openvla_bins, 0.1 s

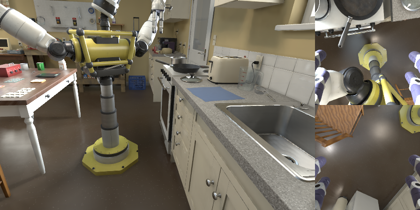R -867 -291 699, -3 93 38, 79 -21 57, 202, tips 29 -117 235, 29 116 235, -29 116 235, -29 -116 235. L 2 -647 1524, -3 93 37, -3 37 -93, 202, tips 29 117 235, 29 -117 235, -29 -117 235, -29 117 234. Camera 1246, 3 -93 -38

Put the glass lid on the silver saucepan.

128 128 128 128 128 128 255 128 128 128 128 128 128 128 128 128 128 128 128 128 128 128 128 128 128 255 128 127 128 128 129 128 128 129 128 128 127 128
